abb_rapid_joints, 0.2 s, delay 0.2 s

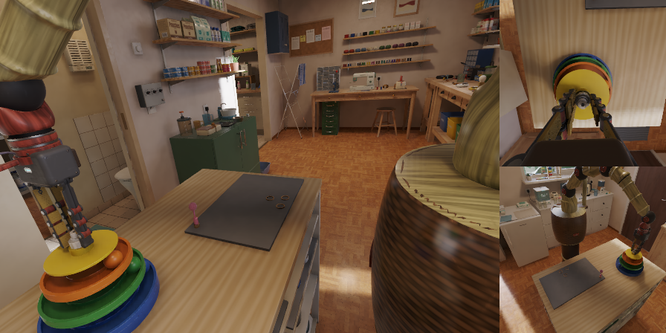R joints -24 42 24 63 0 50 104, 694 296 189, 0 -1 -100, -98 -18 0, 30. Torso joints 412. Base. Camera 174 428 458, 53 -76 -37, -84 -54 -10
MoveAbsJ [-24.1,42.4,23.6,63.4,-0.4,50.3,104.0], vmax, fine, tool0;
g_MoveTo 29.6;
Set_torso [411.9];
Set_base [0.0,0.0,0.0];

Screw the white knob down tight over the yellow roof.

MoveAbsJ [-24.1,42.5,23.5,63.3,-0.2,50.5,116.3], vmax, fine, tool0;
g_MoveTo 14.1;
Set_base [0.2,0.0,0.0];
